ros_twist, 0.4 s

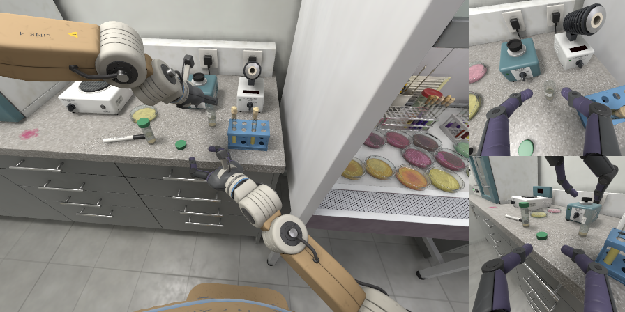R 456 126 54, 71 67 -21, 68 -73 0, 47, tips 0 -32 146, 0 32 147. L 608 146 133, 75 -17 -64, -22 -97 0, 47, tips 0 32 146, 0 -31 147. Camera 97 7 480, 65 5 -76, 8 -100 0

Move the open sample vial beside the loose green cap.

right_twist: {linear: {x: 0.000, y: 0.000, z: 0.000}, angular: {x: 0.00, y: 0.00, z: 0.00}}
right_gripper: {position: 0.047}
right_thumb: {thumb_x: 0.000, thumb_y: 0.000, thumb_z: 0.000}
right_index: {index_x: 0.000, index_y: 0.000, index_z: 0.000}
left_twist: {linear: {x: 0.026, y: -0.019, z: -0.041}, angular: {x: 0.00, y: -0.02, z: 0.00}}
left_gripper: {position: 0.040}
left_thumb: {thumb_x: 0.000, thumb_y: -0.006, thumb_z: 0.000}
left_index: {index_x: 0.000, index_y: 0.009, index_z: -0.001}
